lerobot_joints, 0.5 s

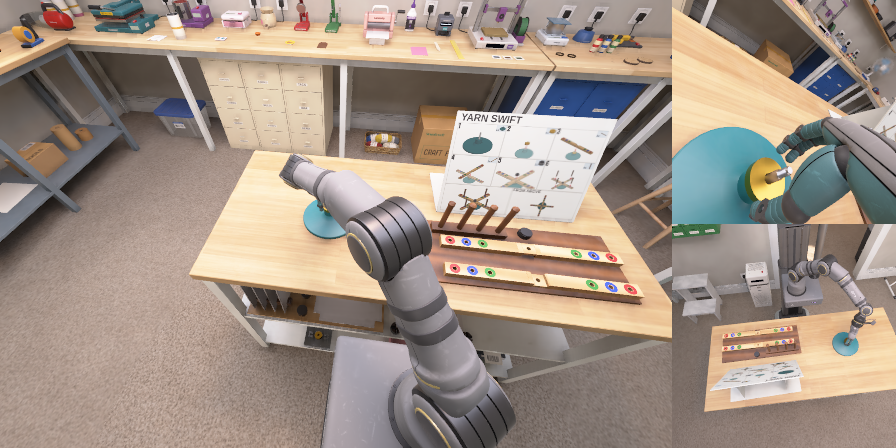R joints -41 42 -3 74 -40 60 96, 534 260 74, 0 0 -100, 80 -60 0, 53, tips 13 6 104, 20 72 105, 5 72 105. Torso joints 518. Base. Head 8 52. Camera 14 170 644, 61 8 -79, 14 -99 0
{"j1.pos": -41.0, "j2.pos": 42.1, "j3.pos": -2.7, "j4.pos": 74.4, "j5.pos": -39.9, "j6.pos": 60.2, "j7.pos": 95.6, "grip.pos": 66, "thumb_x.pos": 12.8, "thumb_y.pos": 6.2, "thumb_z.pos": 104.3, "index_x.pos": 20.2, "index_y.pos": 71.8, "index_z.pos": 105.3, "middle_x.pos": 4.9, "middle_y.pos": 72.5, "middle_z.pos": 105.3, "t1.pos": 518.5, "forward.pos": 0.0, "left.pos": 0.0, "turn_left.pos": 0.0, "pan.pos": 8.0, "tilt.pos": 52.0}

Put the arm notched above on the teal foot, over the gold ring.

{"j1.pos": -32.1, "j2.pos": 25.2, "j3.pos": -2.5, "j4.pos": 83.8, "j5.pos": -37.3, "j6.pos": 57.0, "j7.pos": 77.7, "grip.pos": 52, "thumb_x.pos": 12.9, "thumb_y.pos": 10.5, "thumb_z.pos": 104.4, "index_x.pos": 20.2, "index_y.pos": 68.2, "index_z.pos": 105.3, "middle_x.pos": 5.1, "middle_y.pos": 68.1, "middle_z.pos": 105.3, "t1.pos": 518.4, "forward.pos": 0.0, "left.pos": 0.0, "turn_left.pos": 0.0, "pan.pos": 8.0, "tilt.pos": 52.0}
